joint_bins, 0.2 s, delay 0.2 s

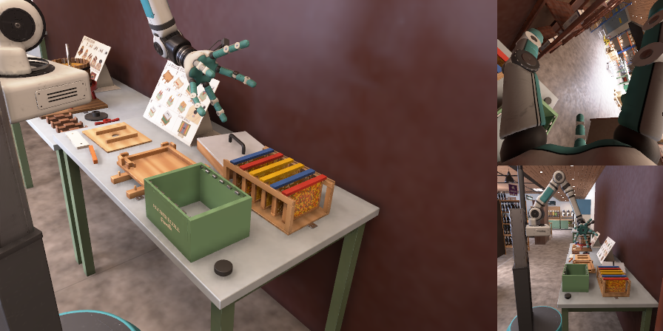R joints 17 29 130 -89 72 -113, 389 -348 426, -17 -94 -29, -98 18 1, 158, tips 0 -90 147, 113 -36 129, 53 73 147, -53 73 147, -113 -36 129. Torso joints 886. Base. Camera -415 -920 718, 76 46 -46, 55 -83 6

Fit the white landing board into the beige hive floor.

128 128 128 128 128 128 255 128 128 128 128 128 128 128 128 128 128 128 128 128 128 128 128 121 161 128
